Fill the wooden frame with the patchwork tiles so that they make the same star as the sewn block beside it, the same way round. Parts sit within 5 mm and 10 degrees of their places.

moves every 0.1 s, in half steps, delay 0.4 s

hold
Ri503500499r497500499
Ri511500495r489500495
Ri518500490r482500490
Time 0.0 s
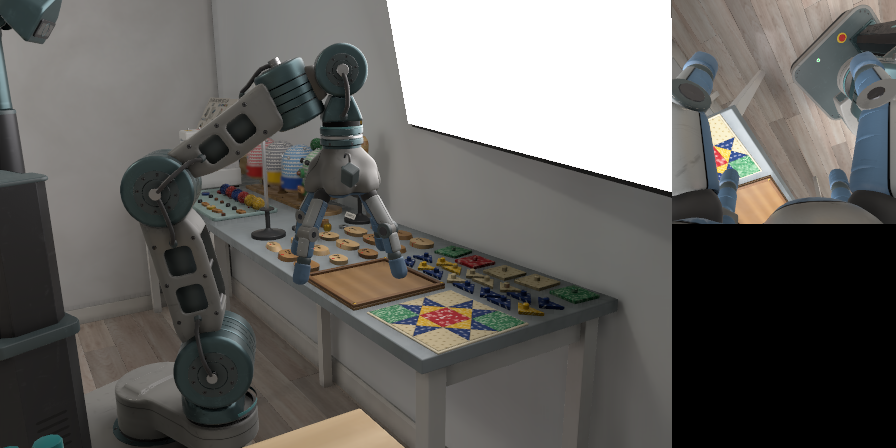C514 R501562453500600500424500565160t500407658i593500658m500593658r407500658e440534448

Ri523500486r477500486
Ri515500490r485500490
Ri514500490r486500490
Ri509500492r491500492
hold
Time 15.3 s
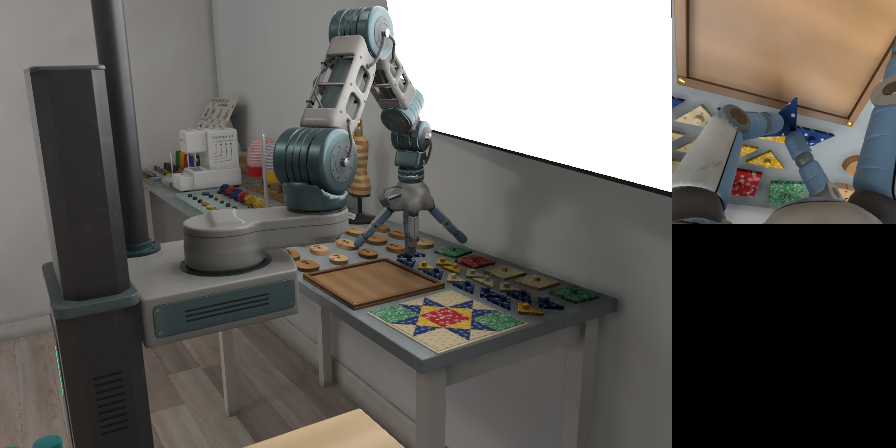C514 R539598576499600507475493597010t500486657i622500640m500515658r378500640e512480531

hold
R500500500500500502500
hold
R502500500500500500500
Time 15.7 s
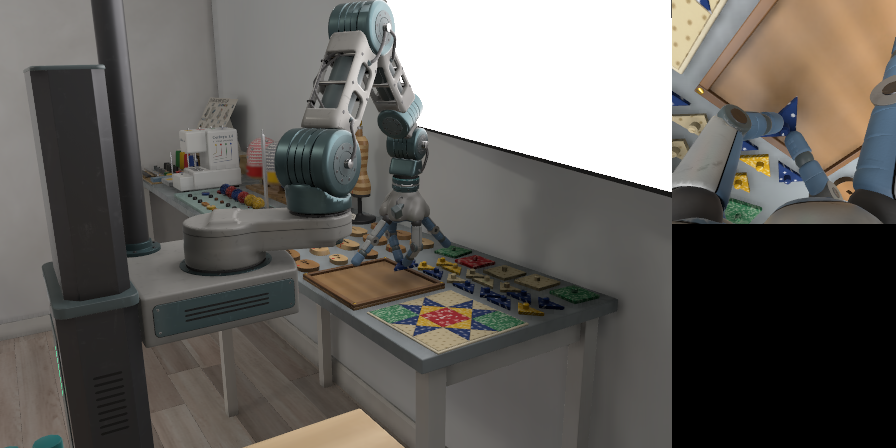C514 R536601570497600506452493588010t500486657i622500640m500515658r378500640e513480528

hold
hold
R498510502502500500500
R498522502
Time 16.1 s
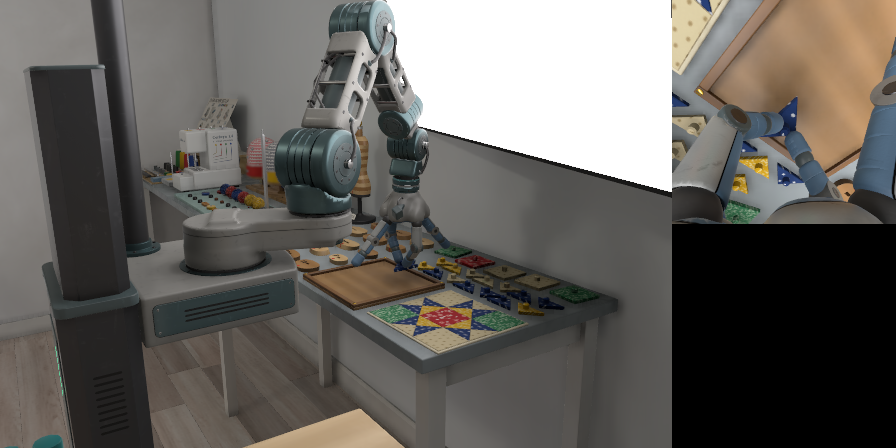C514 R536601570496600506452493588010t500486657i622500640m500515658r378500640e513480528

R498524502502502500500
R500520500
R500514500
R500510500
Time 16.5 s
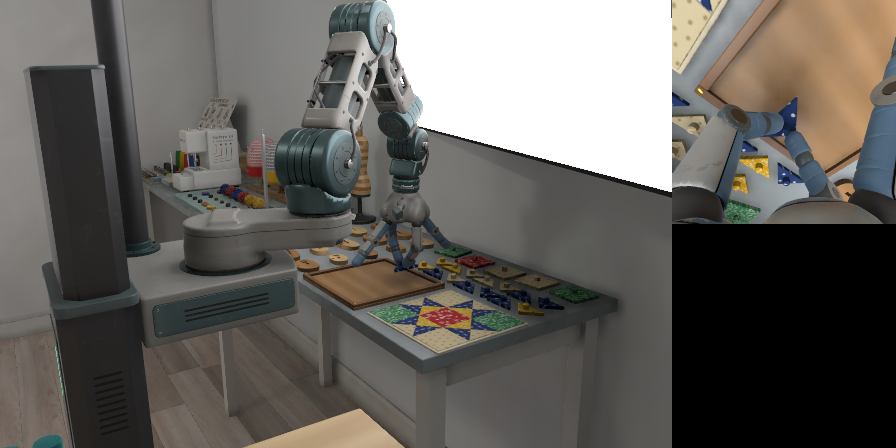C514 R536602570497600507452493587010t500486657i622500640m500515658r378500640e514481529

hold
hold
hold
Rt500501500m500499500
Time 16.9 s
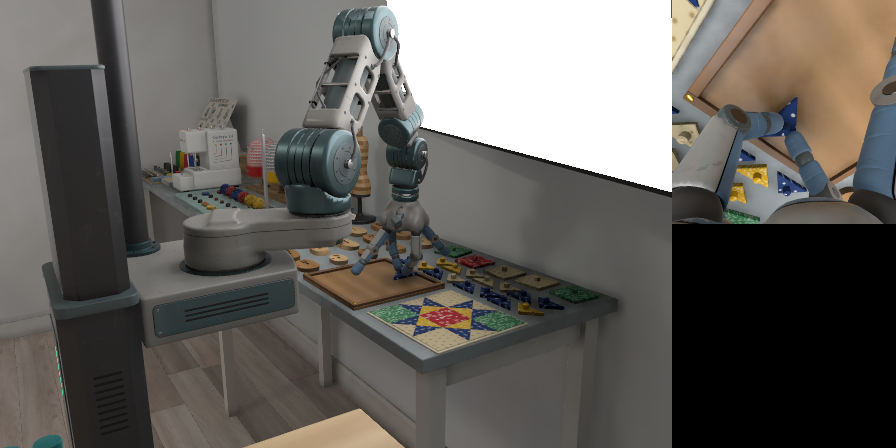C514 R536606570497600507453492588010t500486657i622500640m500515658r378500640e515482531

Rt500501500m500501500
Rt500498500m500502500
Rt500496500m500503500
hold
Rt500498500i501500499r499500499
hold
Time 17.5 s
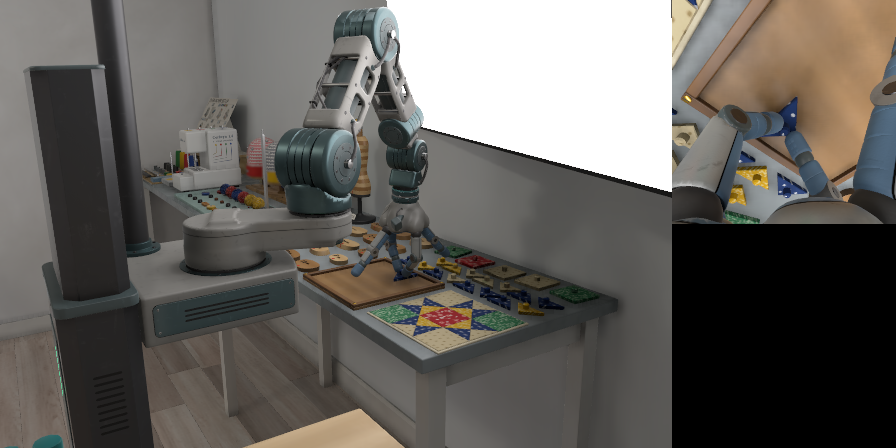C514 R536606570497600507453492588010t500486658i622500640m500515658r378500640e515482531

hold
R500494500i501500499r499500499
R500486500i501500499r499500499
R502474498
R509464494r499500499
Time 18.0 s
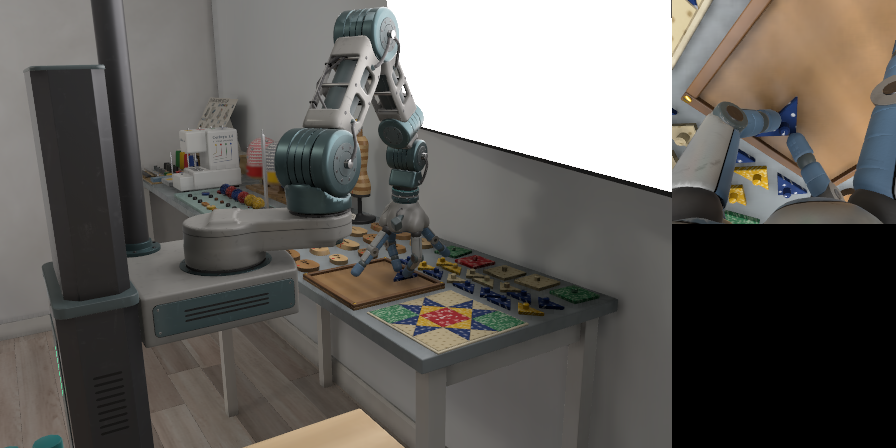C514 R536606570497600507453492588017t500482657i623500639m500518658r377500639e515482531

R522464488500514500500
R539474480500540500500
R555484471500566502500
R566492465498588502500
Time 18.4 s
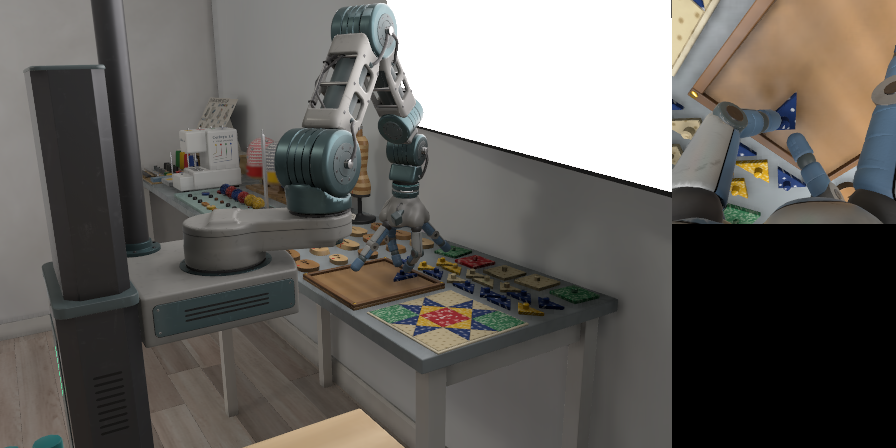C514 R537600569497600507454492588017t500482657i624500639m500518658r376500638e513480528

R574498461498602500500
R576500461498606500500
R574502461500604500500
R568504462500598500500
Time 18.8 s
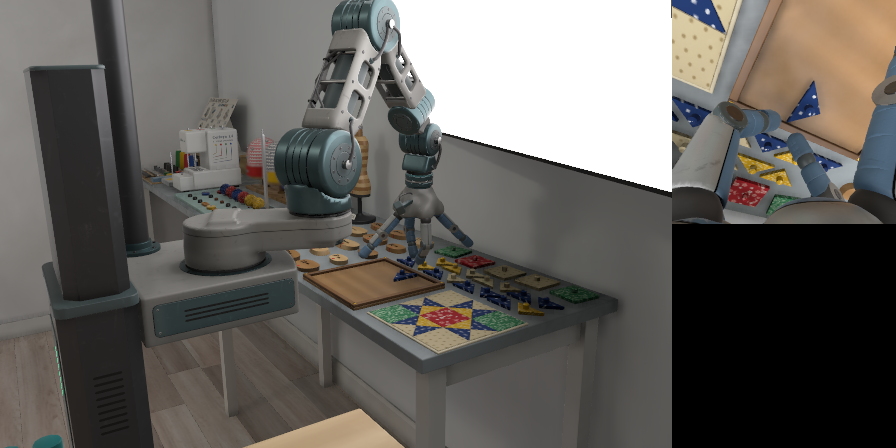C514 R547597564500600508495492600017t500482657i624500639m500518658r376500638e516479523

R553508471498586498500
R537514481498570498500
R522514489500546500500
R511506494500520500500
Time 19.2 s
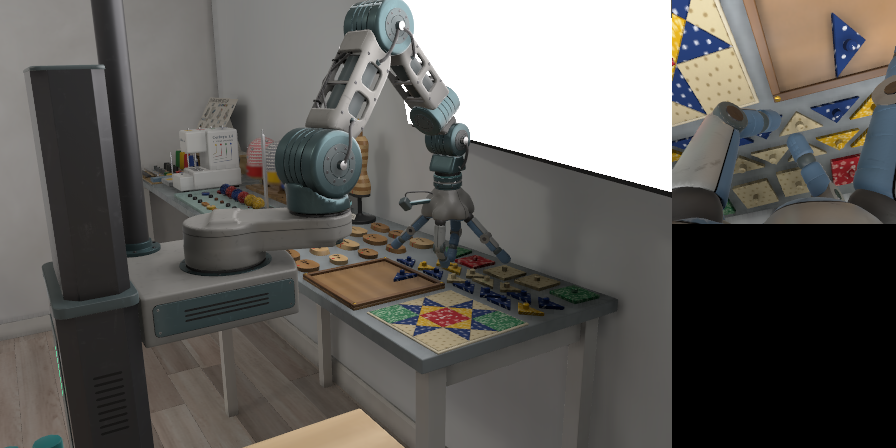C514 R564598555505600505571493570017t500482657i624500639m500518658r376500638e521480521

hold
hold
hold
hold
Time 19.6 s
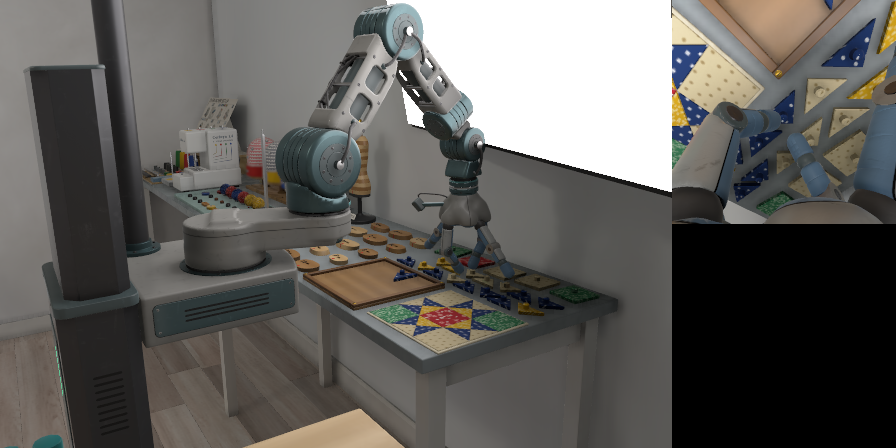C514 R568600553506600503588494548017t500482657i624500639m500518658r376500638e524482523

R500518500
R500536500
R500538500
R500530500
R500518498
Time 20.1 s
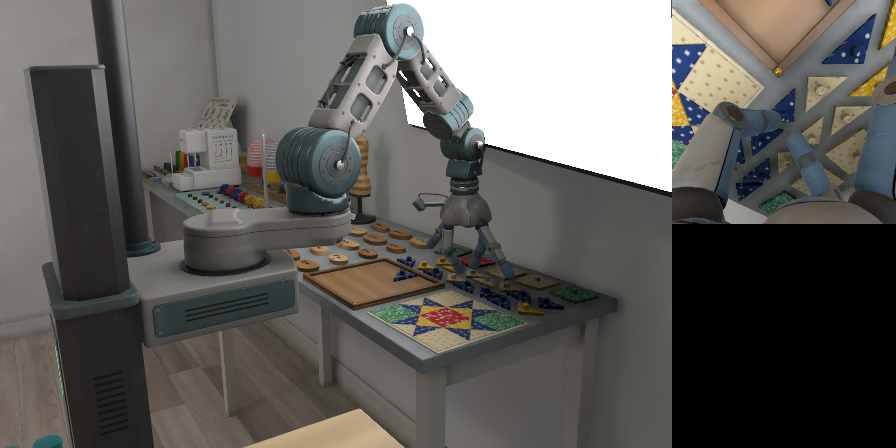C514 R568601553506600503587494548017t500482657i624500639m500518658r376500638e525483523

R500510500
hold
R500502500
hold
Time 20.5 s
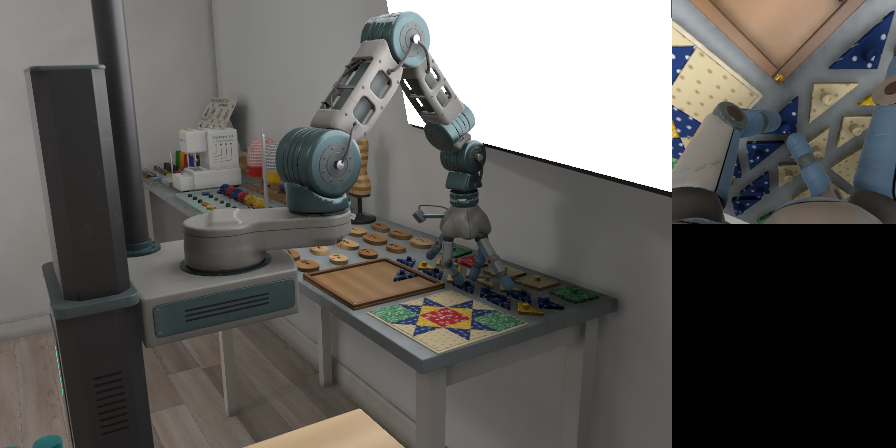C514 R568607553506600503587494548017t500482657i624500639m500518658r376500638e528486526

hold
Rt500505500m500495500
hold
Rt500505500m500495500
Rt500501500m500499500
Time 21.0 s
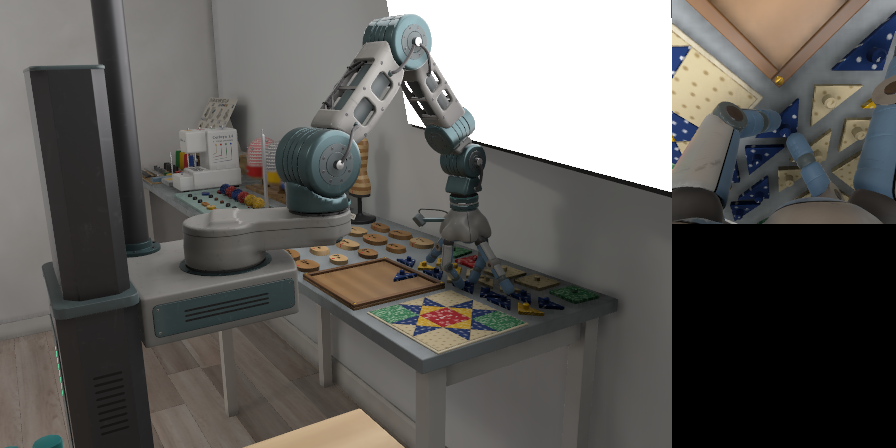C514 R569608553506600503587493548016t500482657i624500639m500517658r376500638e528486526

Rt500501499m500498499r501500501
R500500500i499500501
R498498500r502500501
R500490500r501500501
R498478500i499500501r502500501
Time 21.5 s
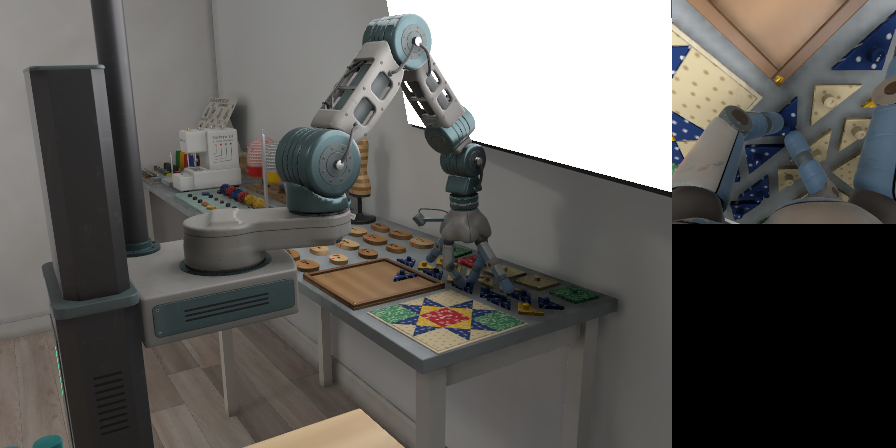C514 R569608553506600503587493548010t500486658i623500639m500514658r377500639e528486526

R496466499
R485460499r502500502
R460464496
R434472495
R409482493
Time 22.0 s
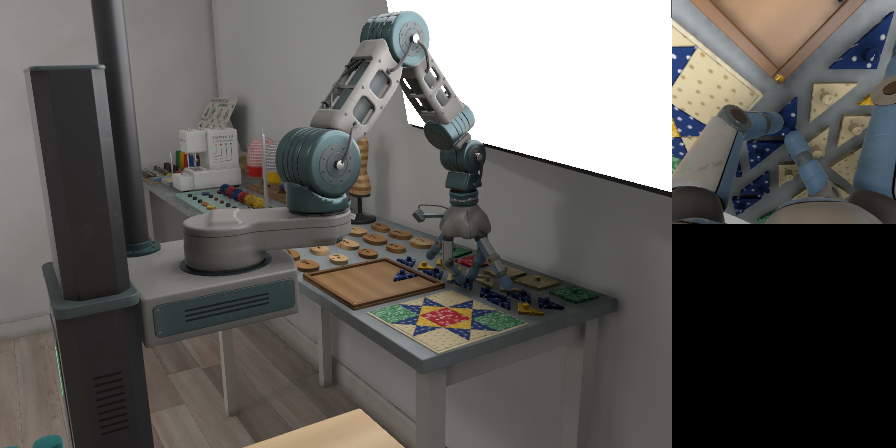C514 R568604553506600503587493548010t500486658i622500640m500514658r379500640e526484524

R395492492r499500499
R386498490
R387500487e443480479
R394502490e452486475
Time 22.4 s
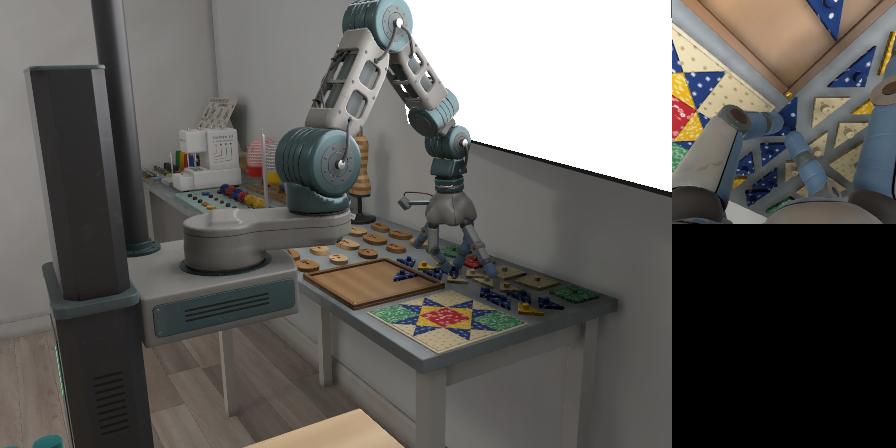C514 R555598552506600503587493548010t500486658i622500640m500514658r380500641e516477521

R406506490e466492474
R429514493e483500485
R454518495e495506497
R477514496500500502500e500504500
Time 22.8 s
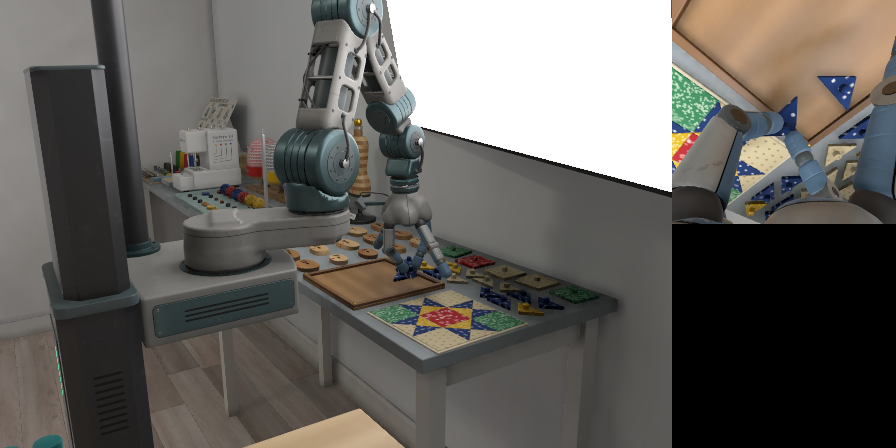C514 R529598549507600503587493548010t500486658i622500640m500514658r378500640e504472517

R492504500
hold
hold
hold
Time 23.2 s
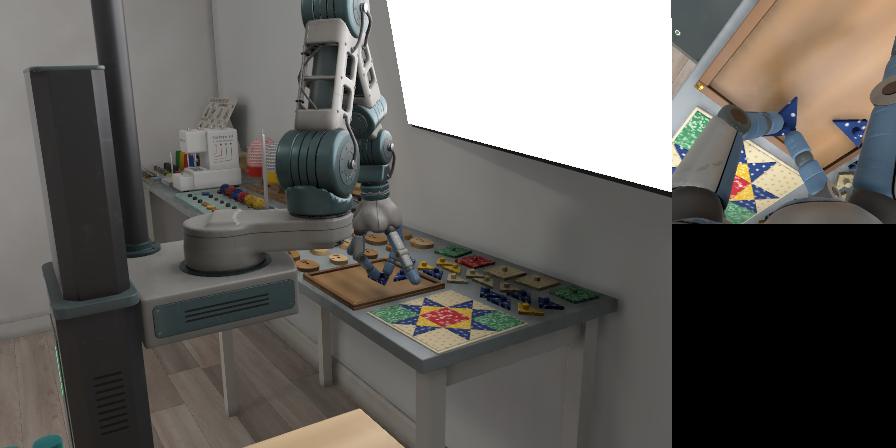C514 R521601548506600503587493548010t500486658i622500640m500514658r378500640e501472515

hold
R502512502500502498500
R505524503
R502524502
R502520500e510512510
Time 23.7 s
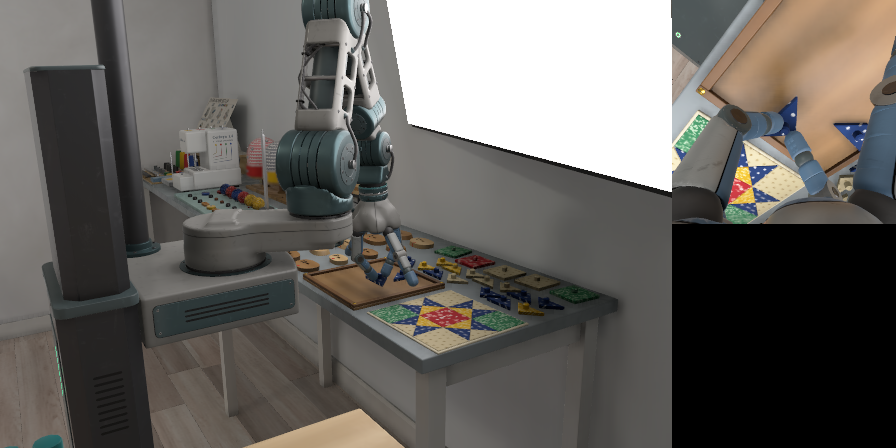C514 R521601548506600503587493548010t500486658i622500640m500514658r378500640e501472515

R500514500e507512503
R500508500e504510499
R500504500
hold
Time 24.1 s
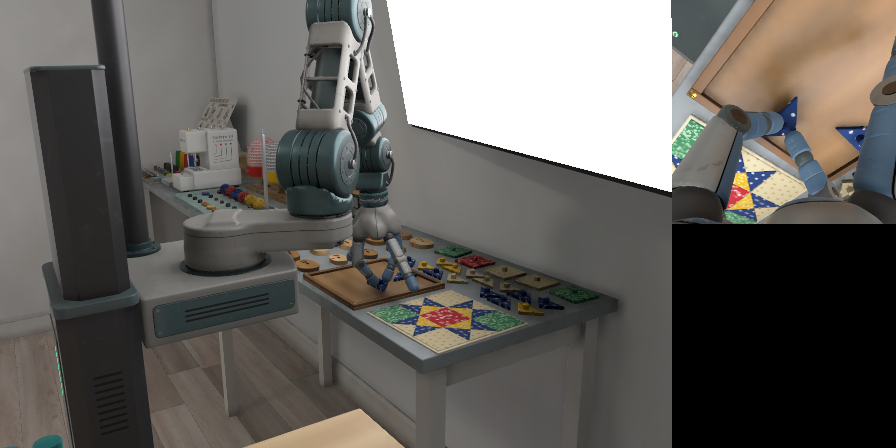C514 R521605549507600503588493547010t500486658i622500640m500514658r378500640e504475520

hold
hold
Rt500501500m500499500
Rt500499500m500499500
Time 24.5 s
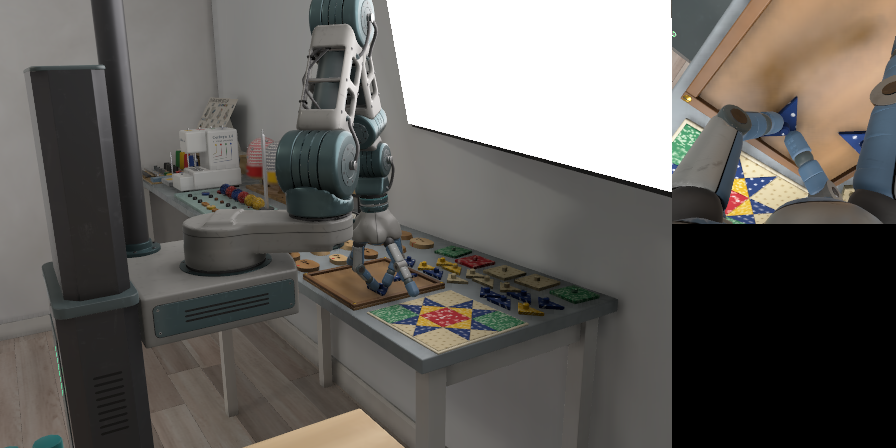C514 R521607549507600503588493547010t500486658i622500640m500514658r378500640e504476520

Rt500498500m500502500
Rt500496500m500504500
hold
Rt500498500i501500499m500503500r499500499
Rr498500498
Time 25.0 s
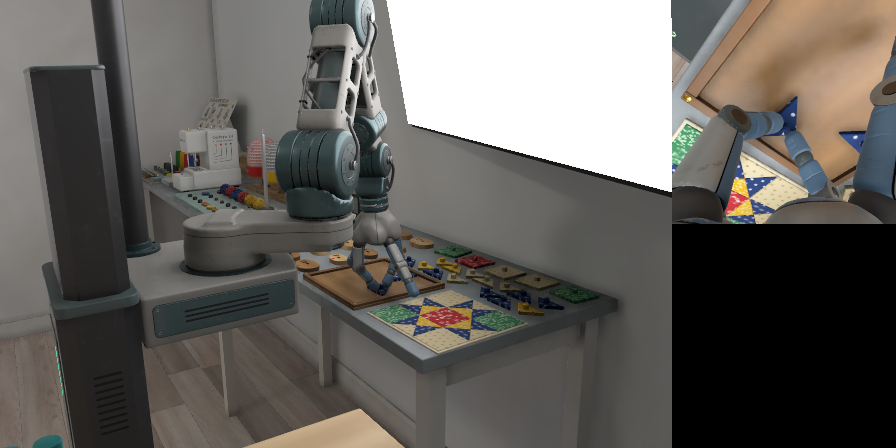C514 R521607549507600503588493547011t500485658i622500640m500515658r378500640e504476520

Ri502500498
R500494500
R500486500r499500499
R501474504m500499500
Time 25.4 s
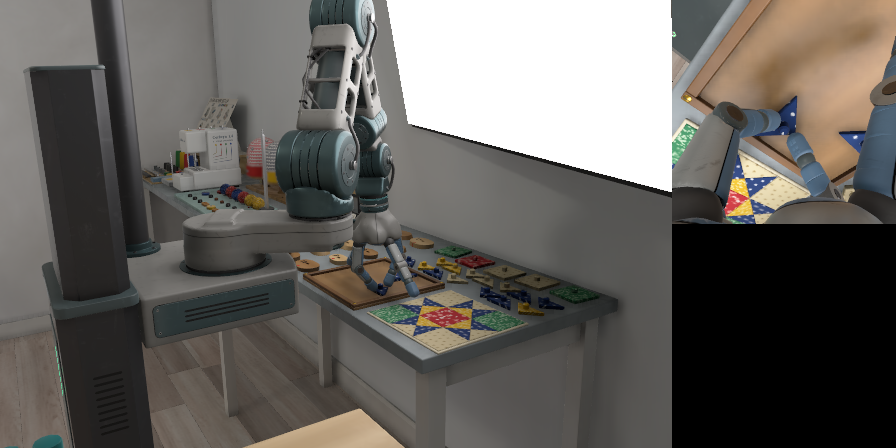C514 R521607549507600503588493547018t500482658i623500640m500518658r378500640e504476520

R506464509e488490462
R519464525e497498472
R535472544498500502500
R553484571497500507500
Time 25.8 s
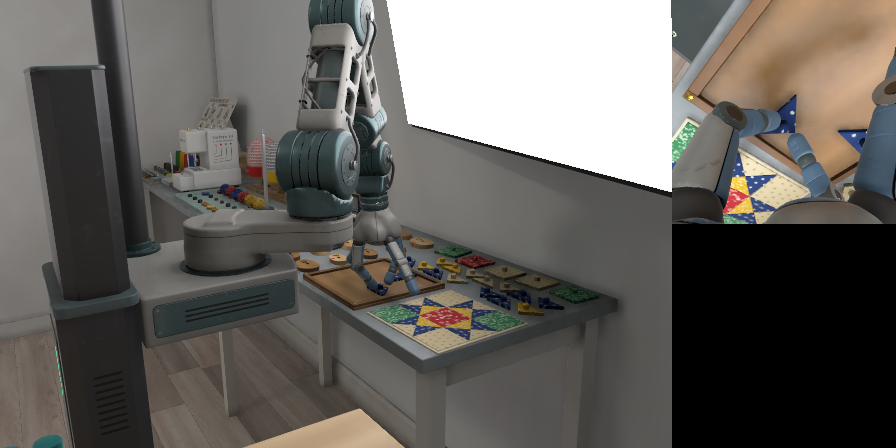C514 R521604549507600503588493547018t500482658i624500638m500519658r376500638e503474517

R564494589496500509500
R572500596496500509500
R572502598495500507500
R569502594497500507500
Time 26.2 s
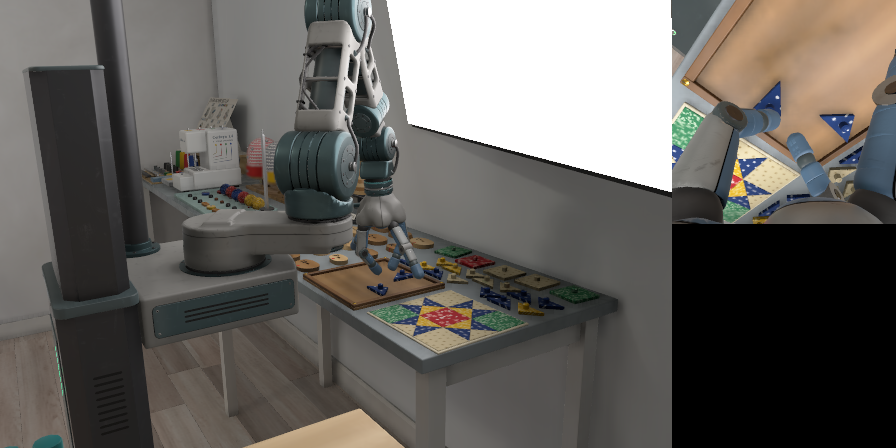C514 R528597558505600502588495547017t500482658i624500638m500518658r376500638e505476517

R566502587497500507500
R555506573499500506500
R539514553499498504500
R522514530
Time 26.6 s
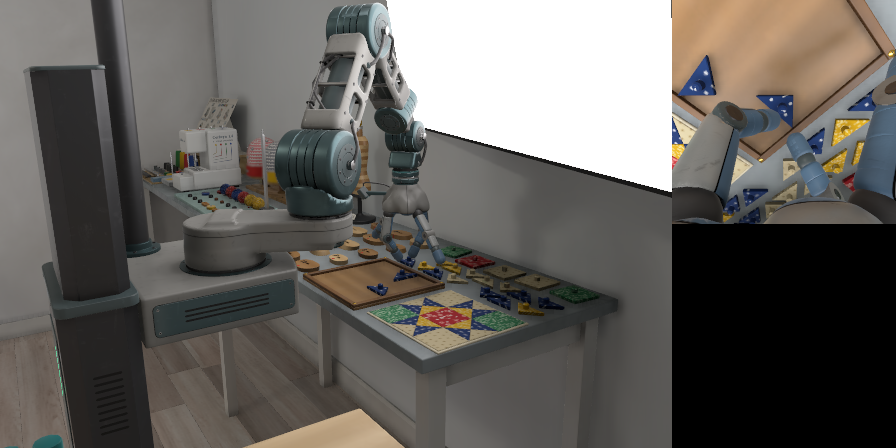C514 R541598576499600498588502548017t500482658i624500638m500518658r376500638e515485533

R511508512
hold
hold
hold
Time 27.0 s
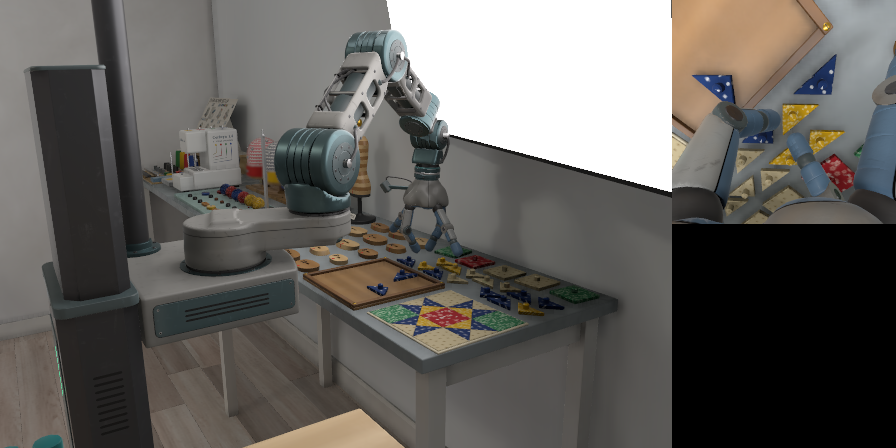C514 R552600590494600496587507548017t500482658i624500638m500518658r376500638e521494543

hold
R498518500
R498534500
R500536500
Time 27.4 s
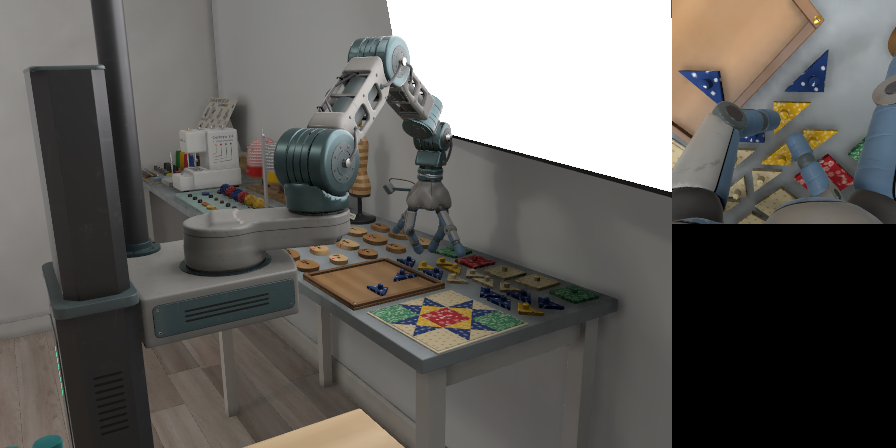C514 R552600590494600497587506548017t500482658i624500638m500518658r376500638e522494544

R500528500
R500518500
R500512500
hold
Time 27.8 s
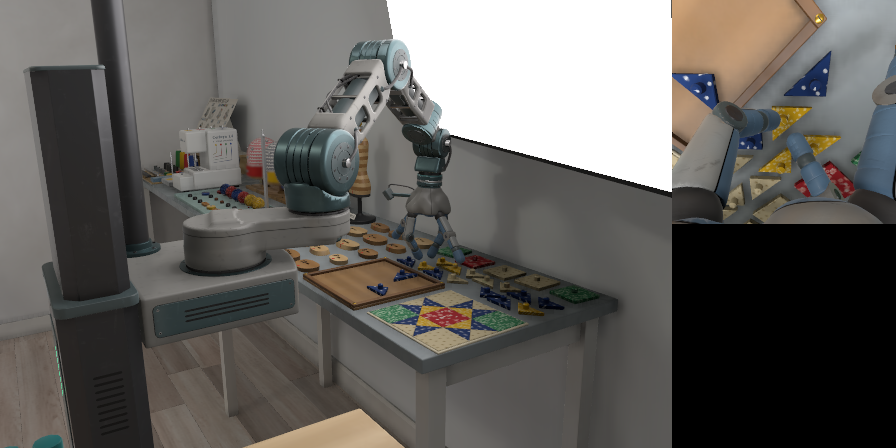C514 R552606590494600496587507548017t500482658i624500638m500518658r376500638e523496545

hold
Rt500505500m500494500
hold
Rt500505500m500494500
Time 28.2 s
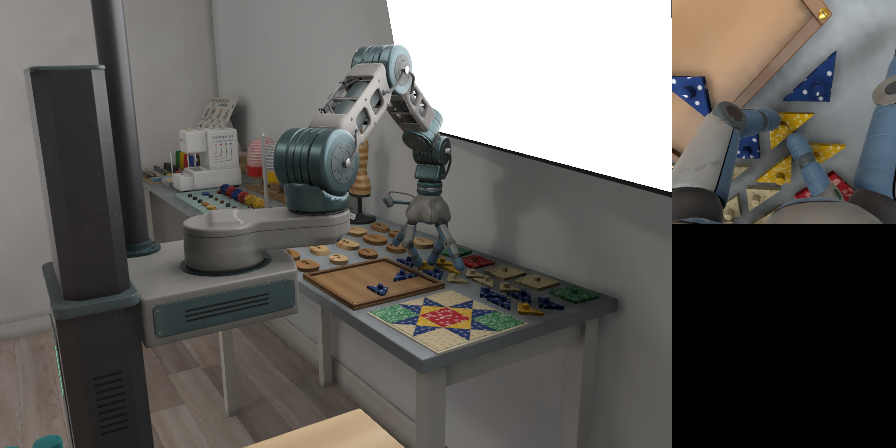C514 R552608590494600497587506548017t500482658i624500638m500518658r376500638e523498546

Rt500500499m500496499
Rt500502499i499500501m500497498r501500501
Rr502500502
R498498500r503500503
R500488500i499500501m500498499
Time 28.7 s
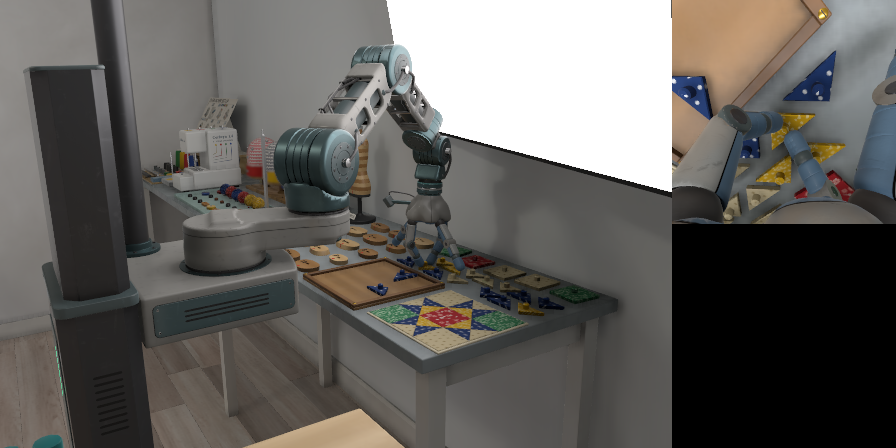C514 R552608590495600497587506548009t500485658i624500638m500513659r376500638e523498546

R500478500
R495468497i499500501r500500499
R486460491
R465462476r500500499
R439470461r501500501
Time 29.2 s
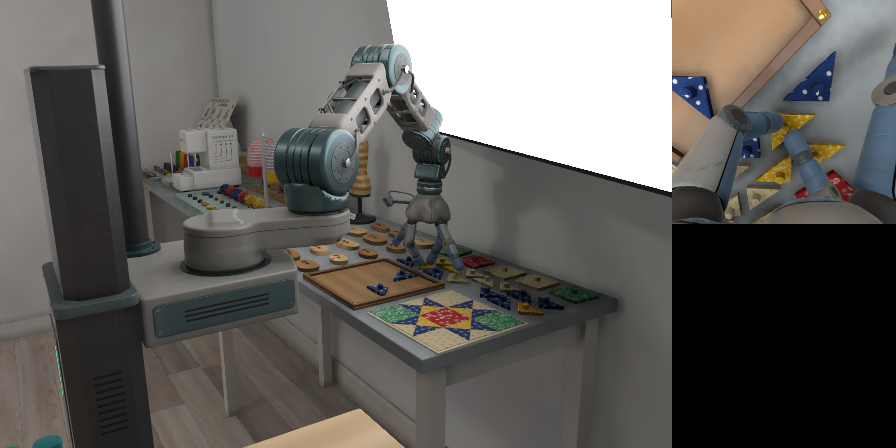C514 R552606590495600497587506548009t500485658i623500639m500514658r379500641e523496545

R416484445r499500500
R400492436e453458446
R395498431r501500501
R397500431
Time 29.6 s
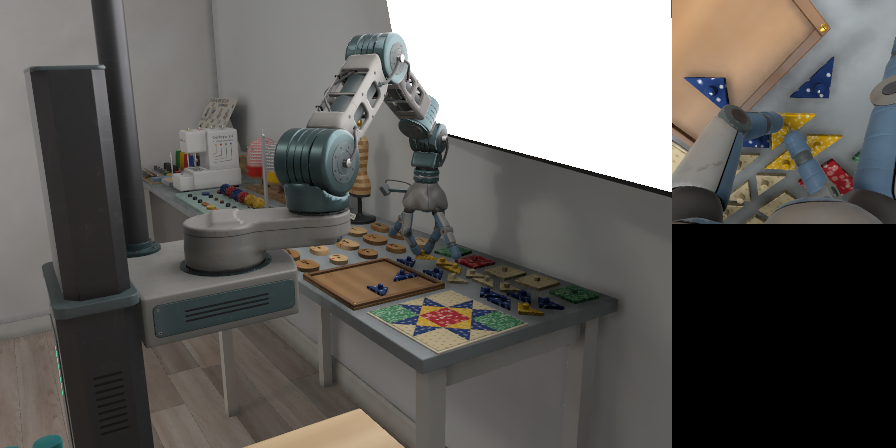C514 R547599587495600497587506548009t500485658i622500640m500514658r379500640e517488540

R402502436
R412504444498500502500
R434512456
R456518472
